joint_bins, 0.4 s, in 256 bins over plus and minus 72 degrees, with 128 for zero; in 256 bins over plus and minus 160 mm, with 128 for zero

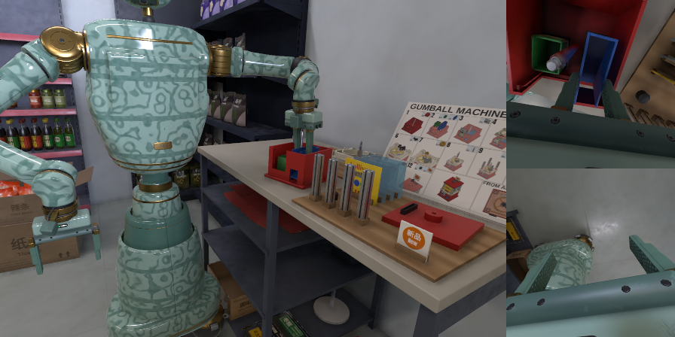R joints 33 54 -64 104 73 -84 73, 359 -293 706, 0 0 -100, 0 -100 0, 110. L joints 90 70 -93 113 113 -106 -1, 422 370 936, -2 11 -99, 98 20 0, 35. Torso joints 327. Base. Camera 1113 -237 1143, -82 50 -29, 52 86 3

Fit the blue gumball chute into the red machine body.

128 128 128 128 128 128 128 255 128 128 128 127 128 128 128 58 128 128 128 128
